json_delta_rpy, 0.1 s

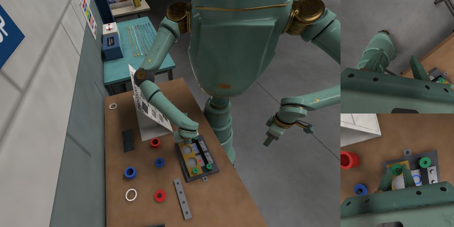R 373 -170 73, -29 -17 -94, -49 87 -1, 25. L 337 225 142, -1 0 -100, 84 -54 0, 66. Base. Camera 802 -66 806, -61 -23 -76, -24 97 -10

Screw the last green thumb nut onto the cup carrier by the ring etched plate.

{"right": {"position": {"x": 0.0, "y": 0.3, "z": -1.4}, "grip": 0.01}}
